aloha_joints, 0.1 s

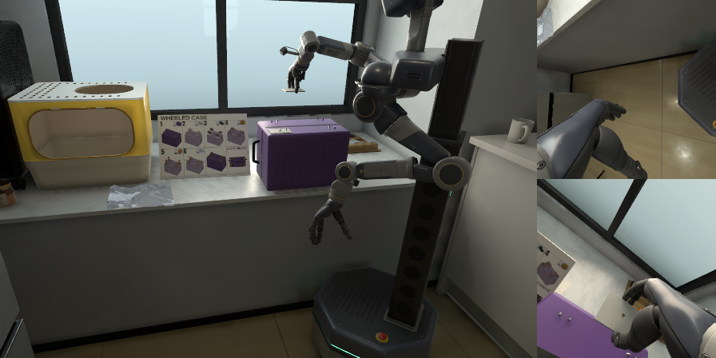R joints 30 107 -79 86 68 -107 94, 551 -179 1083, 2 0 -100, 71 -70 1, 55, tips 15 10 124, 24 81 126, 7 80 126, -10 43 56, -22 41 51. L joints -13 -57 17 129 0 -63 -1, 128 306 705, -44 26 -86, -90 -4 44, 96, tips 15 12 123, 21 -106 124, 4 -106 125, -13 -107 122, -28 -104 102. Torso joints 531. Base. Camera -208 1329 1392, 46 -79 -41, -86 -51 3
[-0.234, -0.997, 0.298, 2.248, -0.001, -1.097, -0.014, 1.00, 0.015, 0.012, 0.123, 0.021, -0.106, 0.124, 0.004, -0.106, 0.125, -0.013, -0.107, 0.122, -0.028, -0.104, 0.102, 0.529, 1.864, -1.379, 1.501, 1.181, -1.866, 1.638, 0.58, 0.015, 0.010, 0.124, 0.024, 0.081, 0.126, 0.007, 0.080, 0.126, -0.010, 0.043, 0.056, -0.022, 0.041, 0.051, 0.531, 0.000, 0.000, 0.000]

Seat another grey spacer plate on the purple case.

[-0.234, -0.999, 0.299, 2.253, 0.001, -1.100, -0.015, 1.00, 0.015, 0.012, 0.123, 0.021, -0.106, 0.124, 0.004, -0.106, 0.125, -0.013, -0.107, 0.122, -0.028, -0.104, 0.102, 0.364, 1.849, -1.489, 1.362, 1.163, -1.804, 1.682, 0.42, 0.016, 0.025, 0.123, 0.024, 0.073, 0.125, 0.006, 0.072, 0.124, -0.010, 0.044, 0.055, -0.021, 0.041, 0.052, 0.529, 0.000, 0.000, 0.000]
